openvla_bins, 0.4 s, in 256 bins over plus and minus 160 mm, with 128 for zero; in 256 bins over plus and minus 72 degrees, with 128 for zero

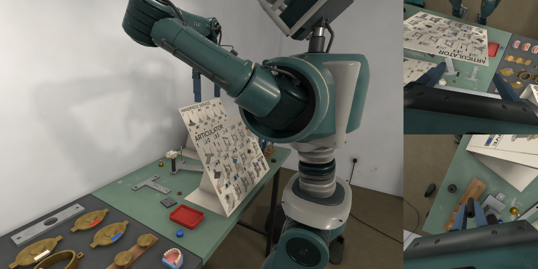R 321 60 1167, 2 95 32, -98 8 -17, 18. L 22 -132 762, 2 95 31, -57 27 -78, 110. Base. Camera 510, -1 -95 -32

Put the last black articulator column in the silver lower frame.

128 76 110 128 128 128 18 128 128 128 128 128 128 255 128 128 128
